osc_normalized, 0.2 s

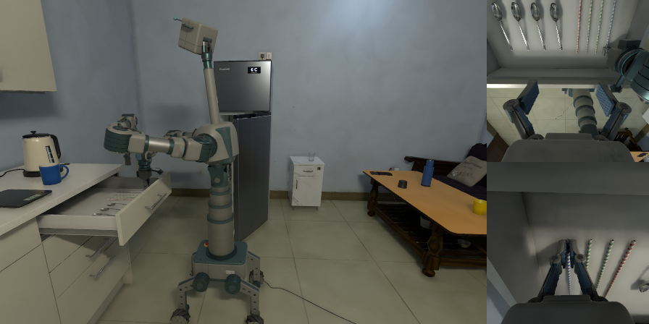R 450 -5 283, 0 -1 -100, -10 100 -1, 5. L 430 144 499, 0 0 -100, 0 -100 0, 96. Base. Camera -247 1334 834, 8 -96 -26, -100 -9 0

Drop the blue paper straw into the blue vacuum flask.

[0.000, 0.002, 0.010, 0.000, 0.000, 0.000, 0.90, 0.000, 0.000, 0.000, 0.000, 0.000, 0.000, -1.00, 0.000, 0.000, 0.000]
